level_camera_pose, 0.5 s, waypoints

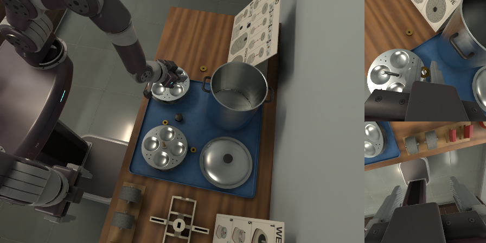R -265 630 64, 0 100 0, -24 0 -97, 94. L -7 775 512, 56 73 38, 57 0 -82, 19. Base. Camera 971, 0 92 39, 100 0 0
R434658266500600500476500403094 L498694378556573538557500418019 B500500500

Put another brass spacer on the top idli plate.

R434657266500600499476499403094 L487685389564574522532500405000
